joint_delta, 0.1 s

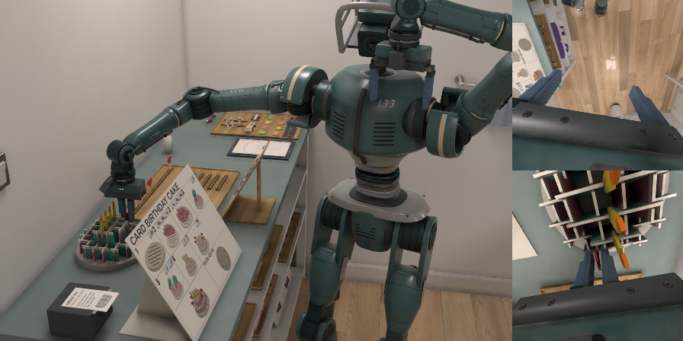R joints 64 74 -77 65 -92 77 -29, 428 -589 83, -2 -1 -100, 34 -94 1, 13. L joints 159 35 -113 96 -34 106 -123, 314 161 540, 0 0 -100, 0 100 0, 110. Torso joints 482. Base. Camera 1652 624 1001, -77 -48 -42, -53 85 -1

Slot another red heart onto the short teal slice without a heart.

R518511509515495526505500 L500501500501500500500500
